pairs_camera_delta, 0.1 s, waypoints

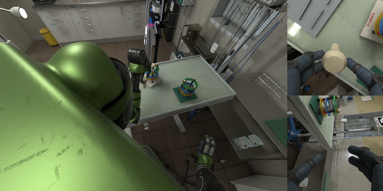R 341 251 571, 46 -63 62, 8 -67 -74, 49, tips 0 -34 145, 12 33 146, -12 33 146. L 8 -118 746, -2 57 82, 65 -62 44, 37, tips 0 27 145, 12 -28 147, -12 -27 146. Base. Head 52 57. Camera 812, 0 -55 -84

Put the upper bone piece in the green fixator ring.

R: position x=+0 y=+0 z=+0 rotation rx=-0.4 ry=+0.4 rz=+0.6 thumb thumb_x=+0 thumb_y=+0 thumb_z=+0 index index_x=+0 index_y=-1 index_z=+0 middle middle_x=+0 middle_y=-1 middle_z=+0 | L: position x=+90 y=-18 z=-7 rotation rx=-0.2 ry=+7.0 rz=+10.6 grip=-14 thumb thumb_x=+0 thumb_y=-8 thumb_z=-2 index index_x=+0 index_y=+8 index_z=-2 middle middle_x=+0 middle_y=+8 middle_z=-2 | base forward=+0 left=+0 turn_left=+0.0 | head pan=-1.0 tilt=+0.2
